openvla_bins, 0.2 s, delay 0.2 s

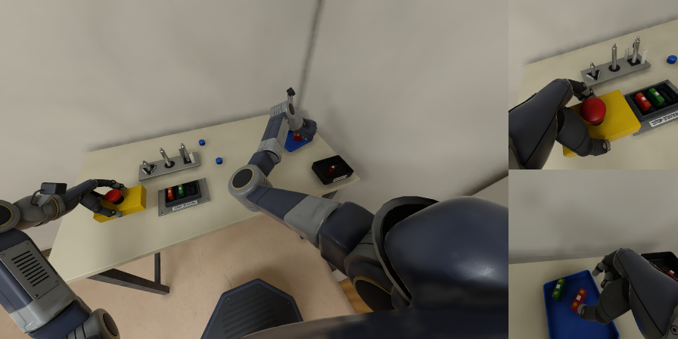R 220 -169 786, 5 13 99, 100 8 -6, 36, tips 15 12 124, 15 81 125, 6 43 74, -10 40 66, -21 39 60. L -407 96 523, 42 45 78, 35 72 -60, 70, tips 15 -4 124, 24 -89 125, 6 -89 125, -10 -43 56, -22 -42 51. Base. Head -20 50. Camera 563, 0 -64 -77

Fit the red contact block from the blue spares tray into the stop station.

127 127 129 128 130 129 96 128 128 128 128 128 128 128 128 128 128 128 128 128 128 128 128 128 128 128 128 128 146 128 128 128 128 128 128 128 128 128 128 128 128 128 128 128 128 128 128 128 128
